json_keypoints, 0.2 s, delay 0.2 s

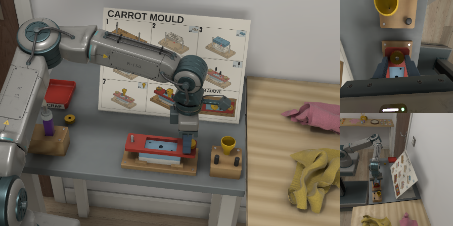R 427 -334 77, 1 -1 -100, -98 -17 -1, 39. Base. Camera -460 -434 982, 73 12 -67, 19 -98 3
{"arm": {"points": [425.9, -332.1, 197.4, 456.0, -328.6, 77.6, 397.8, -338.9, 77.3]}, "base": [0.0, 0.0, 0.000]}

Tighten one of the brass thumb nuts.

{"arm": {"points": [425.1, -335.4, 197.4, 453.9, -325.8, 77.6, 399.0, -347.5, 77.2]}, "base": [0.0, 0.0, 0.001]}
